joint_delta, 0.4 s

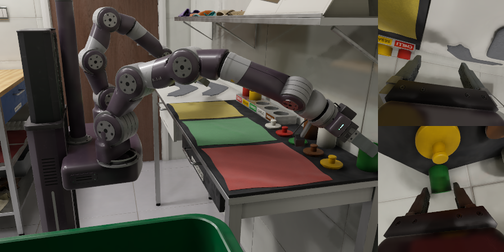R joints 38 29 30 49 45 25 -55, 630 -548 914, 79 -23 -57, 28 96 0, 59. L joints 13 -19 31 116 -11 -3 11, 483 281 934, 80 17 -58, -21 98 0, 94. Torso joints 482. Base. Camera 1 -1149 1208, 27 91 -31, 96 -29 0

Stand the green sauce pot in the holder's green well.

R495537483477492497512500 L500499500500500500500500 B500500500
